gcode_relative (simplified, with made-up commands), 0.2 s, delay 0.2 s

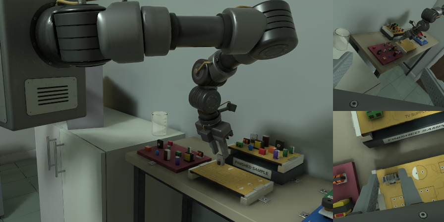R 533 -344 72, 44 -10 -89, -25 -97 -1, 33. L 387 311 333, 42 -86 -28, -86 -47 17, 110. Base. Camera -278 -702 387, 79 57 -21, 59 -81 3

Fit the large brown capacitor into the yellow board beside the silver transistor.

T1 G91 G1 X-9.7 Y36.3 Z5.5 A6.6 B4.7 C-16.6 S32.6
